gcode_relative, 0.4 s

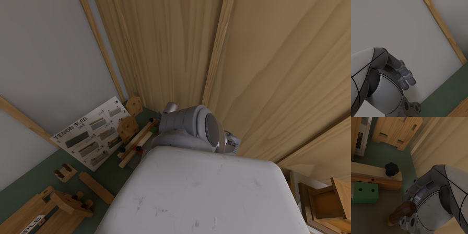R 243 -645 930, 0 1 -100, 60 -80 -1, 23, tips 15 31 134, 26 71 135, 7 71 135, -11 47 60. L 693 118 1202, 33 -23 -91, -75 52 -41, 32, tips 15 -27 134, 25 -75 135, 7 -74 135, -11 -75 131. Base. Head -81 46. Camera 66 -80 1590, 11 -69 -72, -99 -16 0

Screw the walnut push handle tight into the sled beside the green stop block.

T1 G91 G1 X0.0 Y0.8 Z-0.1 A-0.3 B-0.1 C-43.1 S9.0
T1 M100 (thumb) 0.0 0.1 0.9
T2 G91 G1 X0.3 Y0.3 Z-0.2
